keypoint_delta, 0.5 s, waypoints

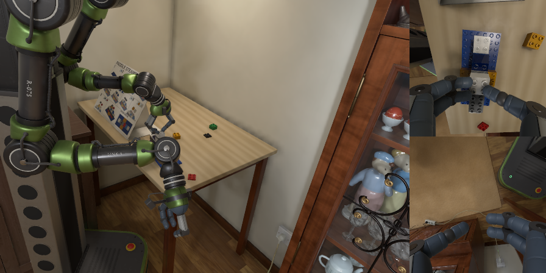R -24 639 582, -1 99 -12, -52 10 85, 25, tips 0 -22 130, 12 20 130, -12 20 130. L -134 598 1092, 0 100 1, 85 0 52, 14, tips 0 16 130, 12 -16 131, -12 -16 131. Base. Camera 698, 5 48 88, 99 -11 0

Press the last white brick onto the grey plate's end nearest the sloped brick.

R500500500t500500499i500500500m500500500 L499512500487501492511501507t500494497i500505497m500505497 B500500500
